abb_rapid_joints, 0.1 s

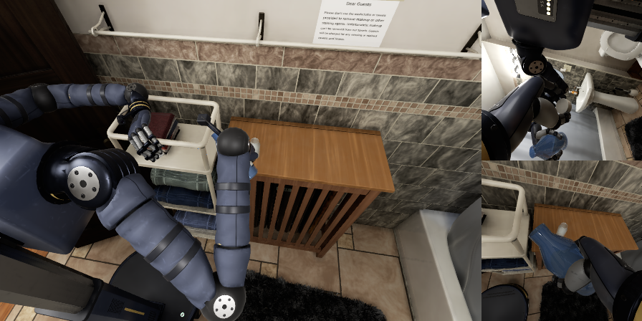R joints -44 47 67 138 75 -90 42, 290 -424 181, -3 35 -94, 88 -44 -19, 33, tips 15 20 122, 21 69 123, 4 67 123, -12 75 120, -28 91 109. L joints 72 2 -86 87 -32 67 59, 265 -201 212, -40 -68 -62, 87 -7 -49, 27, tips 15 -25 124, 21 -67 126, 4 -67 125, -13 -62 122, -28 -64 109. Torso joints 830. Camera -136 -538 766, 60 12 -79, 17 -99 -2
T_ROB_R: MoveAbsJ [-44.3,46.9,67.0,138.4,75.3,-90.1,41.6], vmax, fine, tool0;
T_ROB_R: g_MoveTo 32.6;
T_ROB_R: Set_thumb [15.3,20.2,121.7];
T_ROB_R: Set_index [20.8,68.6,123.2];
T_ROB_R: Set_middle [3.8,67.1,123.4];
T_ROB_R: Set_ring [-12.2,75.2,119.9];
T_ROB_R: Set_little [-27.6,91.0,108.6];
T_ROB_L: MoveAbsJ [71.9,2.5,-85.6,87.1,-31.6,67.0,58.6], vmax, fine, tool0;
T_ROB_L: g_MoveTo 27.2;
T_ROB_L: Set_thumb [14.7,-25.2,123.9];
T_ROB_L: Set_index [20.9,-67.5,125.5];
T_ROB_L: Set_middle [3.6,-67.4,125.1];
T_ROB_L: Set_ring [-12.6,-61.7,121.6];
T_ROB_L: Set_little [-28.0,-63.7,109.0];
Set_torso [830.5];

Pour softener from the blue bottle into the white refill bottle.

T_ROB_R: MoveAbsJ [-43.2,45.2,63.7,138.1,65.6,-84.5,42.7], vmax, fine, tool0;
T_ROB_R: g_MoveTo 17.7;
T_ROB_R: Set_thumb [20.3,62.0,107.8];
T_ROB_R: Set_index [20.2,47.8,118.0];
T_ROB_R: Set_middle [3.8,57.1,119.2];
T_ROB_R: Set_ring [-12.4,67.3,117.9];
T_ROB_R: Set_little [-28.0,91.4,108.4];
T_ROB_L: g_MoveTo 12.3;
T_ROB_L: Set_thumb [16.3,-44.5,118.7];
T_ROB_L: Set_index [20.2,-54.3,121.6];
T_ROB_L: Set_middle [4.0,-61.7,123.3];
T_ROB_L: Set_little [-27.9,-63.2,109.0];
